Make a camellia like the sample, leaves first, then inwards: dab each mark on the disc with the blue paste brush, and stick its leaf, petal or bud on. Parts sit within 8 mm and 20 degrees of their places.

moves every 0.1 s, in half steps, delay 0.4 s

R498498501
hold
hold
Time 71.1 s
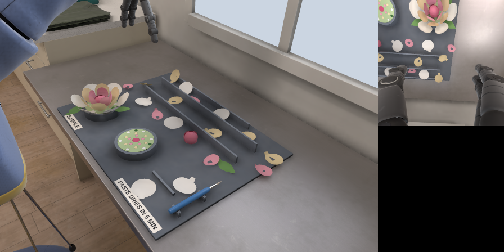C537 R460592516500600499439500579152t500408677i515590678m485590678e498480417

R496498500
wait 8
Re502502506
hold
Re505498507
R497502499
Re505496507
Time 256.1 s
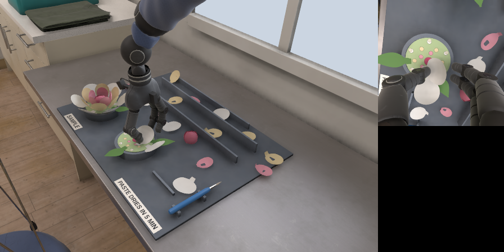C537 R472641433504600506558493581046t500464676i515534678m485533678e522492356

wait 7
Rt500500499
hold
hold
hold
hold
Rt500500501
hold
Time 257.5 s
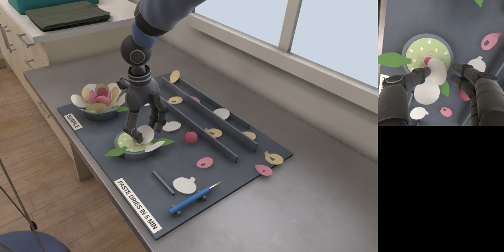C537 R472641433504600506558493581046t500465676i515534678m485533678e522492356

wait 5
Rt500499500
hold
hold
hold
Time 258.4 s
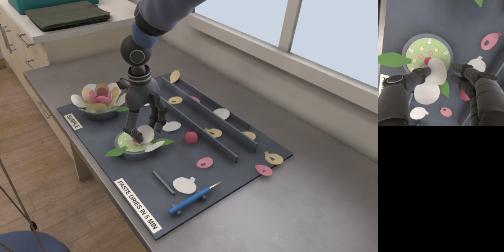C537 R472641433504600506558493581045t500466677i515534678m485533678e522492356

hold
hold
hold
hold
hold
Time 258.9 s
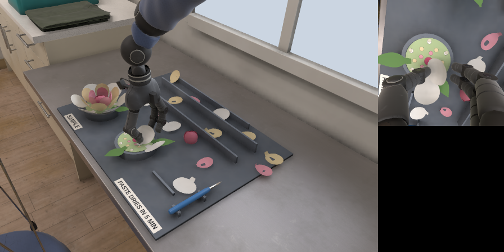C537 R472641433504600506558493581046t500465677i515534678m485533678e522492356

hold
hold
hold
hold
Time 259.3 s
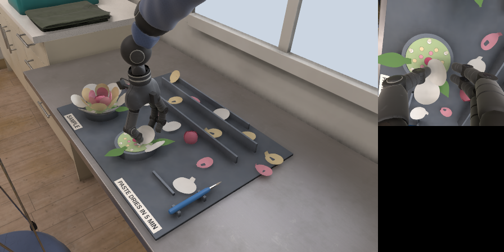C537 R472641433504600506558493581046t500465677i515534678m485533678e522492356

hold
hold
hold
hold
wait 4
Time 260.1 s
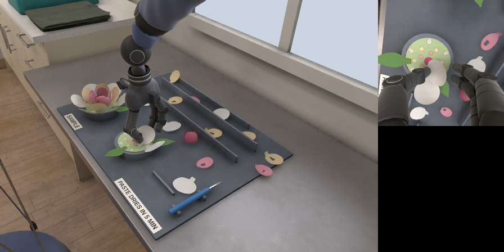C537 R472641433504600506558493581046t500465677i515534678m485533678e522492356

hold
hold
hold
hold
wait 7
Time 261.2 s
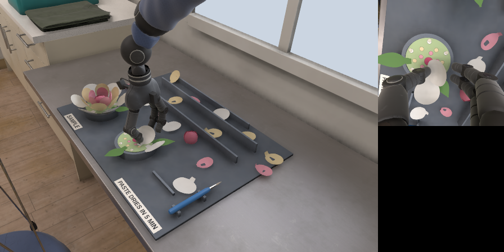C537 R472641433504600506558493581046t500465677i515534678m485533678e522492356

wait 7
Rt500499501
hold
hold
hold
hold
